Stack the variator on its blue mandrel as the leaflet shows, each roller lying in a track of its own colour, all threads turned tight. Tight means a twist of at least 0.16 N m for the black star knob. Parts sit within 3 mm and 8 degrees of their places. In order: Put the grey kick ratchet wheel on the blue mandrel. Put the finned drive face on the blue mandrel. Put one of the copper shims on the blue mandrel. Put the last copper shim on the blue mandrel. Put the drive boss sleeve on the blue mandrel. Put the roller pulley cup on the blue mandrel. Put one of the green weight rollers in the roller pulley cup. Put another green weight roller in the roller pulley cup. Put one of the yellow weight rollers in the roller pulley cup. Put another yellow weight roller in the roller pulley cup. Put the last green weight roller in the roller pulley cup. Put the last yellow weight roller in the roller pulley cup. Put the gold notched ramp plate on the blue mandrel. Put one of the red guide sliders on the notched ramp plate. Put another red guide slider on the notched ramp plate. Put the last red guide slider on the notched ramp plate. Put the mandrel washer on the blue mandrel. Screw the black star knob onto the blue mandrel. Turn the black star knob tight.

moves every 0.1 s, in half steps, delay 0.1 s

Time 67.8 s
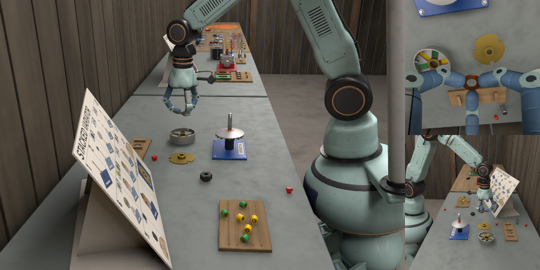C521 R492589536499600500433500426019t500481632i515509633m485508632e564480508

R613450514500508497500
R608460514500506497500
R587484511500504497500
R564508508
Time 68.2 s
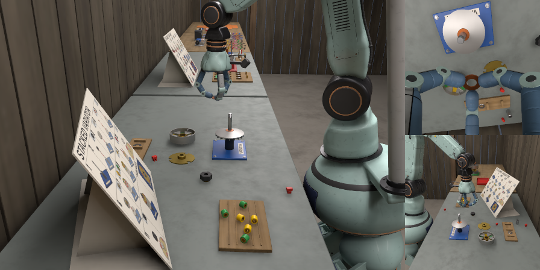C521 R516579539499600500429500429019t500481632i515509633m485508632e583474500

R536526506500502497500
R514532503
R504522501
hold
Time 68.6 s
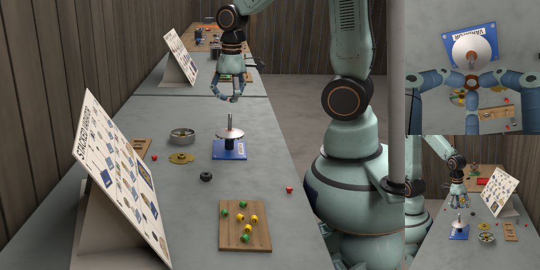C521 R523584540500600500428500430019t500481632i515509633m485508632e584474500

R500500500
hold
R500504500
R499518501499500501500
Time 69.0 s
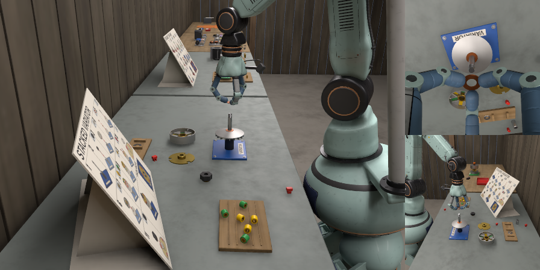C521 R523585540500600500429500430019t500481632i515509633m485508632e583474500

R497534500497500500500
R497536500
R499530501497500500500
R500516500
